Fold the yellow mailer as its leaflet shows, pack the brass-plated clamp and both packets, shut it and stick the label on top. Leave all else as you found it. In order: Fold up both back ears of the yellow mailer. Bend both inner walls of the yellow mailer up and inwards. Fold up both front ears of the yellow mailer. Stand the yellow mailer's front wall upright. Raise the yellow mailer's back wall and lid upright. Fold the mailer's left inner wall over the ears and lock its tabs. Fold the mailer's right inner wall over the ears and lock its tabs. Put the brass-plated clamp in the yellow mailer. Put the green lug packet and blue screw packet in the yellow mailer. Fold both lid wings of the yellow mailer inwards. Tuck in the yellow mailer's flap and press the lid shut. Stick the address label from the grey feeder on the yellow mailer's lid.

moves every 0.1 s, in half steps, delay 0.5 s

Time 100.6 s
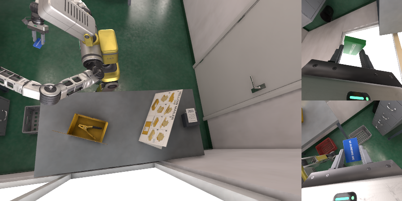C570 R351771423482579441404500530044e383742523 L330731302469579447586500449049e414702308

B500500560
B500500566
R501498498 B500500572
B500500576
L503498499 B500500579
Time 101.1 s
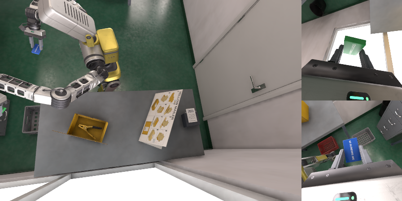C570 R351771409490579439401500517044e370742514 L346731286476579444592500461049e426702304

R500500500 B500500581
B500500583
B500500583
B500500583
B500500581
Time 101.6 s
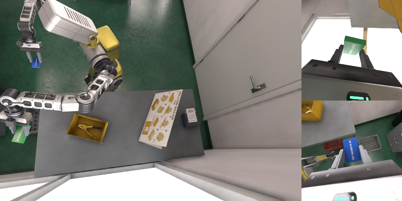C570 R356771382506579439400500491044e348742489 L382731262491579439599500486049e455702300

B500500578
B500500573
L499500502 B500500569
B500500563
B500500557
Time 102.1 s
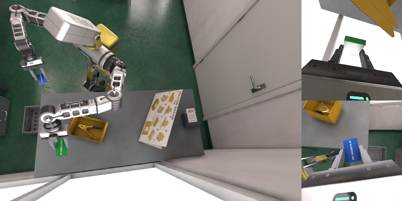C570 R370771354524579443408500461044e330742454 L432731248510579440599500516049e489702306

L498500499 B500500550
B500500542
R497500501 L497500501 B500500533
L497498501 B500500524
B500500515
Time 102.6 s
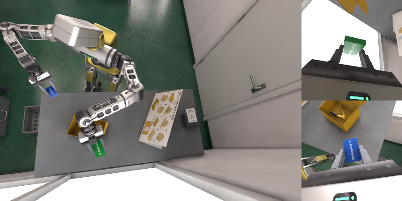C570 R388771334538579451421500439044e324742419 L475731247525579444591500541049e517702319

R499500502 L496500498
L498500499
hold
hold
hold
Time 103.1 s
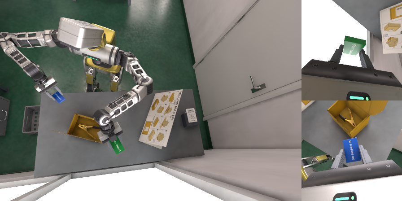C570 R399771326544579457430500429044e324742400 L496731251532579448585500553049e529702329

L483520516500496500500
L463542533503492499500
L443562549504488497500
L431574559501486498500
L424582564501484498500e456508481
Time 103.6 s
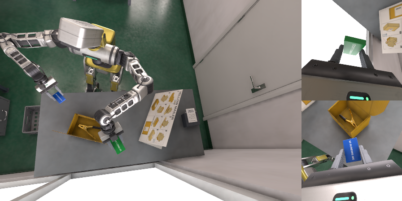C570 R399771326544579457430500429044e324742399 L497731252532579448585500553049e530702329

L425586562499482497500e441510479
L422588559499482497500e431516476
L420588553496482498500
L418588545496484500500
L415592537497488501500
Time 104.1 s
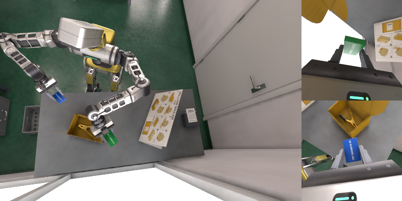C570 R399771326544579457430500429044e324742399 L484745263538579452580499561049e526704327

L415592530499492502500
L414594523498494504500e410552491
L416596515499498506500
L425598510499500506500
L453604505
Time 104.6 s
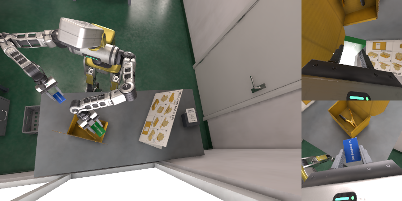C570 R399771326544579457430500429044e324742399 L463769277547577457569499572049e507709321

L478604502
L496584500
L500556500502502501517e490526502
L501528498e495508502
L500508500e500504500
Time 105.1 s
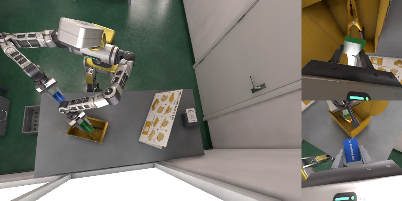C570 R399771326544579457430500429044e324742399 L441795282546578458566502575049e484725318

hold
hold
hold
hold
hold
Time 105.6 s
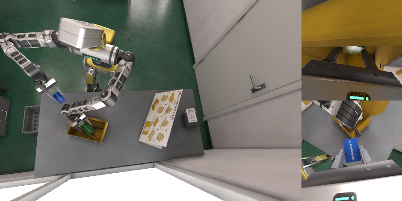C570 R399771326544579457430500429044e324742399 L440811282545579458567501574066e479736319

hold
hold
hold
L502500501
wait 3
L500474500
R504500497 L500446500499500502478
R520500479 L503420499498498504500
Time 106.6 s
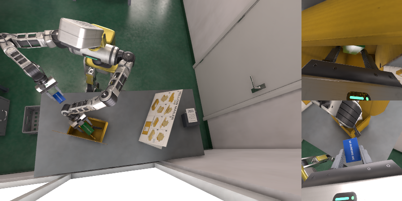C570 R399771326544579457430500429044e324743399 L440811282545579458567501574066e479736319

R541502456 L513408498499498506500e537438499
R565508432 L538410493499494520500e575430494
R581514418 L563422488499490533500
R589522411 L579432482497486546500
R588532408500500500500 L581434479497482553500
R585544411 L581434474499478554500
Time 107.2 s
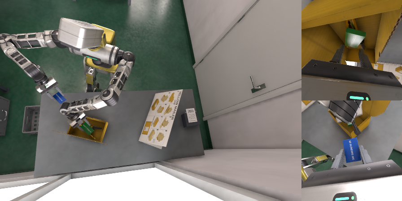C570 R401771324544579457430500429044e325743396 L441801282544579457567503575044e482730318

R583556415 L577436468501474555500
R577568421500500500500e579530435 L570438455508474549500
R568578429e573534450 L562440442516478542500
R545590449e553538471 L541446434523488530500
R524596472498500499500 L523456433524494519500
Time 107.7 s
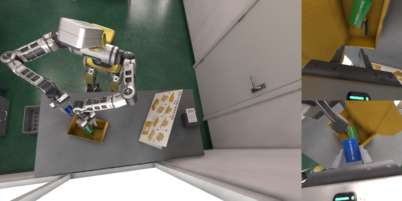C570 R421776303544579457430500428044e339746368 L456780278521589459554525580044e514717318

R507580490 L510468446520498510500
R501558498500500500517 L505478464515500506500
R497530501500500500500 L505488482
hold
hold
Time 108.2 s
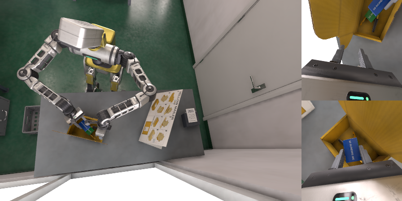C570 R439795284544579458430501428044e359754352 L473763266490595470525532592044e537719324

hold
R500500500
hold
hold
hold
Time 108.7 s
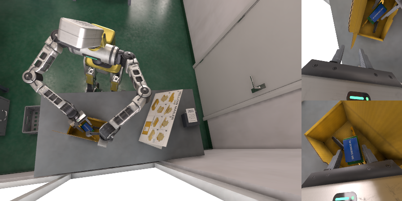C570 R440808282544579458431501428061e361760352 L475758257484597481523522595044e530719321

R500470500 L506526492
R498438499500500500483 L510548485e505516498
R484412501498496508500 L509538487
R464402504495492518500 L503512495
R435400509489486530500
R414410509486480540500
R402416506490476542500
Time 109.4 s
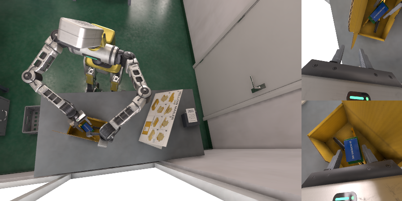C570 R440803282545579457431500428056e361759352 L476762256485597481523522595044e530720321

R400420498494474537500
R402436476505470534500
R409454455516466531500
R430472443521468524500
R450486449519474516500
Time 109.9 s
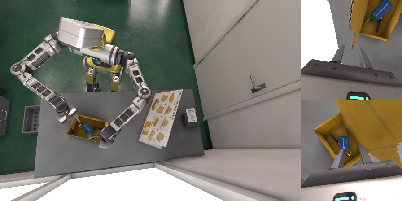C570 R425779284530584455442479421044e354743354 L476765255485597481523523595044e530721321

R475494471511486510500
R489500490
hold
hold
hold
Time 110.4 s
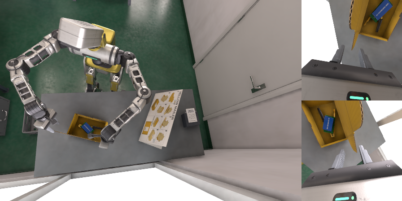C570 R402765275517594470473476407044e356731353 L476765255485597481523523595044e530721321

hold
R502500501
hold
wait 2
R500530500505500498500 L501528498505500498500
R501558498511500497494 L500556496513500498494
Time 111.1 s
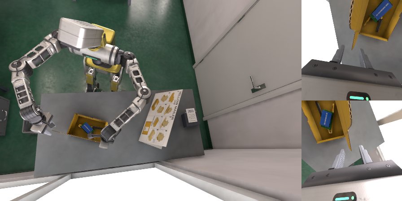C570 R400765273515595474477477405044e361730350 L476765255485597481523523595044e530721321

R502566501515500497500 L501566498515500497500
R502550505515500497477 L501552503513500498477
R503528508515500497500 L503528508515500497500
R501512507515500497485 L503510508515500497485
R502504505508502497500 L501502507508498497500
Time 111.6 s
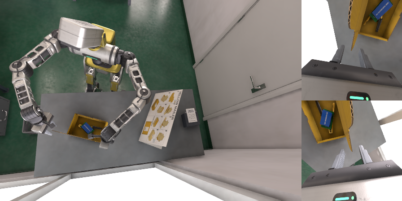C570 R400769273516596476477480405044e361730350 L477769255485598483523520595043e530722320

R501502507500506500500 L501502507500494500500
R503502511498516499500 L501502512499484502500
R506502514498530499500 L501502516501470503500e520492506
R510504523497554496500 L500504527501446503500e533486515
R518504530498578495500 L497504537502422505500e538486518
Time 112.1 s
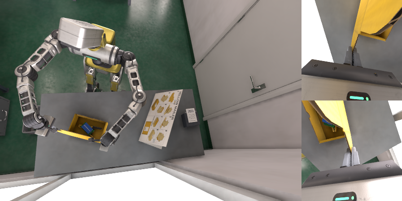C570 R401778274519598489476494403002e365735347 L477778256488599496523507597002e524727317

R526504532499594493500 L488504541503406506500e530486516
R535504527502600492500 L480502539505398507500e515484510
R541502521502604492500 L472502537505394507500e502482505
R546502515499606493500 L466502534503394506500e488480501
R547504509497604494500 L462504530500398509500
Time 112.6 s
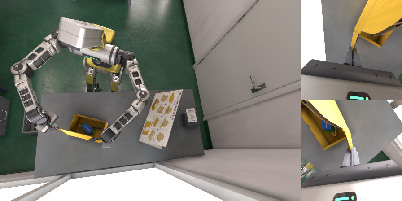C570 R402778279516597481447492415002e360736350 L477778260488599491492508599002e530726319

R545506505492596494500 L462506525494404511500
R536516512477570497500 L474514525481428515500
R525524522463544501500 L490524528465456516500
R515534528452520506500 L502534530453480516500e545502521
R509542530447508511500e488510505 L507540531447492515500e542504519
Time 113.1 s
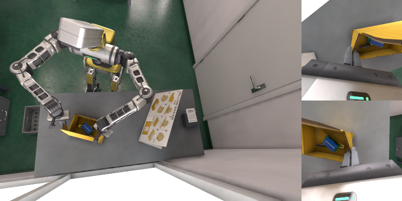C570 R412779284500596472400498493002e359733350 L471779270493598483415503552002e534721322

R502544530447496515500 L510544528445504510500e536518514
R495546527452486523500 L516546522447516502500e530538507
R494538520461482523500 L515536515456518498500e525542504
R495520509482488513500 L510518507479510496500
R496506503 L504504502495504497524
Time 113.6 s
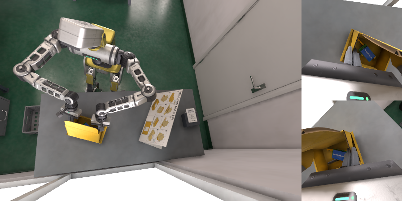C570 R420785289483582445407506537002e364733348 L467785278491588453401495510002e538720324

L500498500
R498500499500500500500 L500498500
hold
hold
R500500500
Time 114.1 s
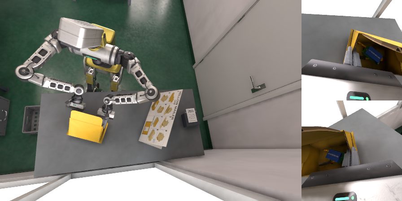C570 R419793294481557420403502525002e363738348 L470793282483565426402499522003e545727326

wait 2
L500486509502500501500
L504472518501498503500
L517460527500496504500
L535456527502494505500
L565464509
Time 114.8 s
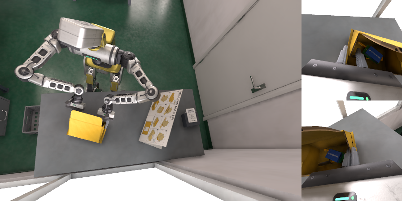C570 R419793294481557420403501524002e362737348 L470793282483565426402499522026e545727326

L588476487501504498474
L575468485506522485500
L541450494509540473500
R500500500500500500500 L509434505512556464500
L494428511515566458500
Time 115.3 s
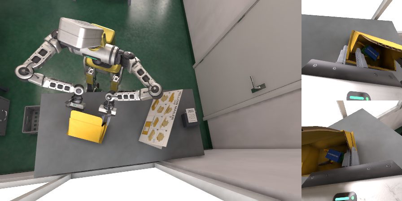C570 R419793294481557420403501525002e362738348 L473785287483566426402496519026e551725331

L488424514516570456500
L482428513517572455500
L461448507517572455500
L433470499517572455500
L407492492516570456500
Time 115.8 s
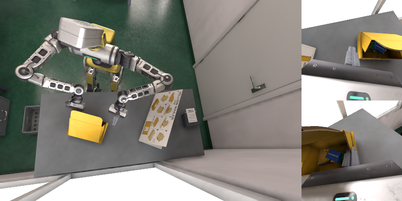C570 R419793294480557420403501525002e363738348 L488773286476573436411509544000e567725349

L394504488516570456500
L391512493514564460500
R498502499500500500524 L395516502511556465500e366480451
R497500496 L417522518507536479500e400488471
R498498495 L439526531503516490500e442496486
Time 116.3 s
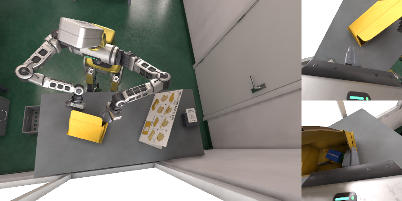C570 R419793294480558421403501525002e363737348 L479757287478591464464526589000e555711341

L464522531e471498494
R500498500 L480514521
R503486511499502497500 L491506509499500502500
R503474524499504497534
R497462537498504495500
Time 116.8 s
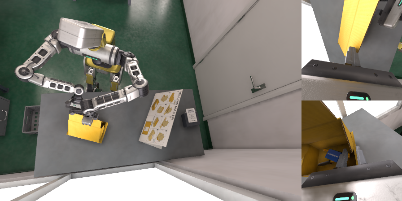C570 R419793294480558421403501525026e363738348 L453761288496598483521517596000e522704325

R481458542498504495500
R441474535
R413494520502498501524e417484560
R426506504508480506500e417480569
R459510492515458510500e433478569
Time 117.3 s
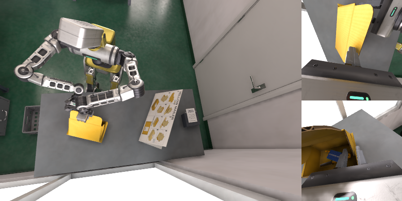C570 R419790296480558421403502526034e362736349 L447764292496598483523517596000e518703325

R490512481522442514500 L500502500
R504514475525434517500
R511516474525430517500e486468527
R510514476526430516500e502456513
R510510476522436514500e516448499
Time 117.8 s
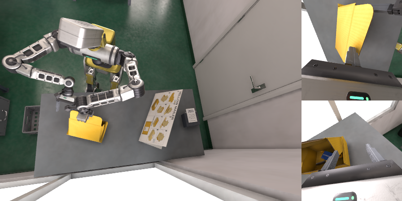C570 R405785303484559421403502522084e346732360 L447764292496598483523517596000e518704325

R511508479519444512500e525458486
R510508480518448514500e524482479
R508510480518448514500e517520473
R510512480519444512500e513552466
R510514480522440514500e525556457 L500500500
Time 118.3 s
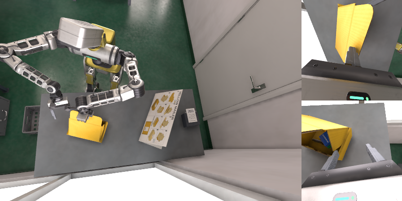C570 R405789297517576437407490464084e339723371 L447764292496598483523517596000e518703325

R513516480523434516500
R520522479520442513500
R529536483513460509500
R526546489506478505500 L496504507
R514552494 L490512520
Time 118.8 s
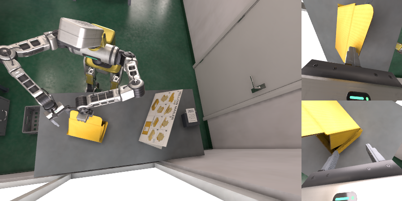C570 R407791291533587463437491423084e345723365 L447764292496598483523517596000e518703325

R502542496 L486526536
R496530498 L487544547
L490566554
L488584557e487512491
L486600553e475518487
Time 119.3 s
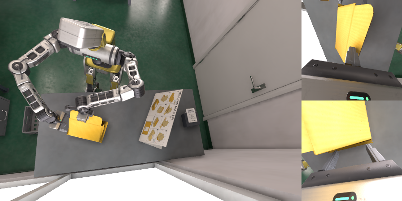C570 R413799287533594492476500403084e358733352 L447764293496598483523517596000e518703325

L486612545e465532480
L490614528497500501500e464540479
L495606513487500502500e467538481
L499578502485502503500e475528487
L499536497e487510495
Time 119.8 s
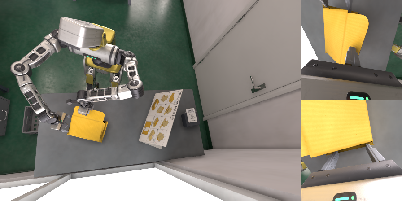C570 R413801286535593492477501403084e358735351 L444777306496598483523518596000e516705323

L500514500
hold
hold
L497518494503498499500
L493526487503494499500
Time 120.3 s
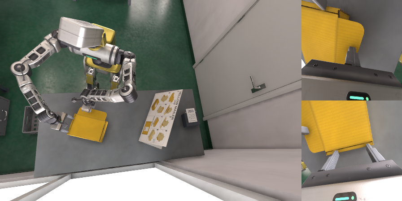C570 R413801286535593492477501403084e358735351 L442803313494597475523526594000e507713319

L491526482
L490520479
L491512478
L492508476
L492500476
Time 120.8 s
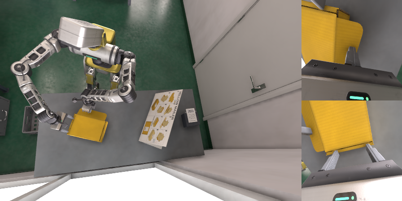C570 R413801286535593492477501403084e358735351 L442806312494596473522527594000e506714319

L491492475
L490480472
R497530501 L491464473
L492452471
L491446470e512472511
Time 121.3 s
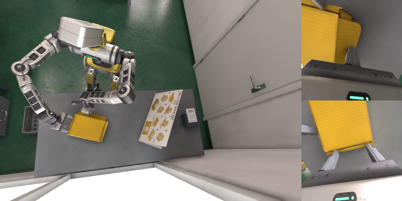C570 R413801286535593492477501403084e358735351 L441808310496597475520525595000e504717318

L491444466e511474510
L491448461e510480507
L490458459e506488505
L489472460e503494504
L492492471
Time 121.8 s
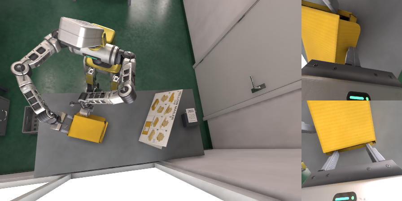C570 R413801286535593492476501403084e358735351 L440801306496597475521525595000e506715318

L494508481
L497522494
L499528502
L502536510
L502538517502500501500
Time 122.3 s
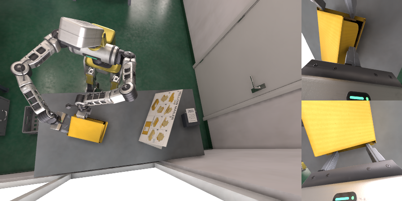C570 R413801286535593492476501403084e358735351 L439791299495597475521525594000e507711320

L505520525506500501500
L505498530510500498500
L503490520e504488505
L502496505e501490503
hold
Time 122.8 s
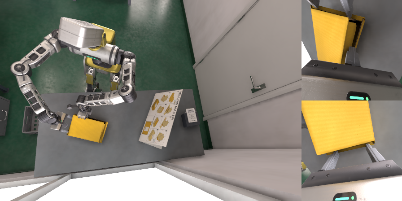C570 R413801286535593492476501403084e358735351 L439798301495597475521526594000e506713319

L499502497502500501500
L499496497503500499500
L500464496508500497500
L500434491515500497500
L495438475520502497500
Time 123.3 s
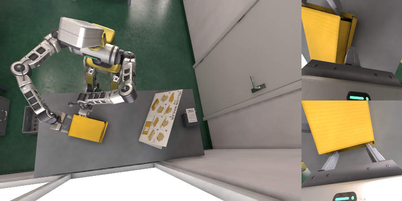C570 R413801286535593492476501403084e358735351 L440799306496598479521522595000e507713319

L491464457522502496500
L487494443521500495500
L487516443515500497500e465530489
L492536467508500497500e475526492
L498550490503500499500e490524493
